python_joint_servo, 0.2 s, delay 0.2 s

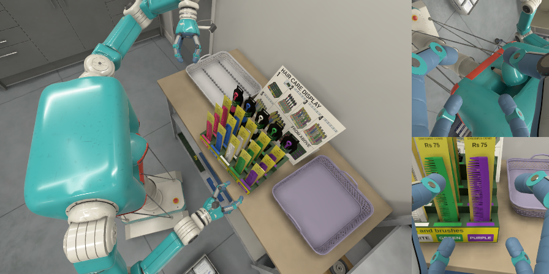R joints -8 29 -12 133 23 -33 141, 439 -222 194, 90 42 -15, 20 -68 -70, 84, tips 0 -49 123, 49 0 123, 0 49 123, -49 0 123. L joints 69 76 -30 103 -41 92 -2, 366 234 460, -17 -69 -71, 56 -66 50, 60, tips 0 37 123, 36 0 123, 0 -37 123, -36 0 123. Torso joints 509. Base. Camera 276 -353 981, 14 44 -89, 97 -23 4
right.servo_j([-0.146, 0.510, -0.213, 2.325, 0.394, -0.572, 2.468])
right.gripper.move(0.084)
right.move_thumb(0.000, -0.049, 0.123)
right.move_index(0.049, 0.000, 0.123)
right.move_middle(0.000, 0.049, 0.123)
right.move_ring(-0.049, 0.000, 0.123)
left.servo_j([1.208, 1.327, -0.527, 1.793, -0.709, 1.607, -0.029])
left.gripper.move(0.060)
left.move_thumb(0.000, 0.037, 0.123)
left.move_index(0.036, 0.000, 0.123)
left.move_middle(0.000, -0.037, 0.123)
left.move_ring(-0.036, 0.000, 0.123)
torso.move(0.509)
base.move(0.000, 0.000, 0.000)

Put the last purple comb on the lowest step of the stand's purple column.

finish()
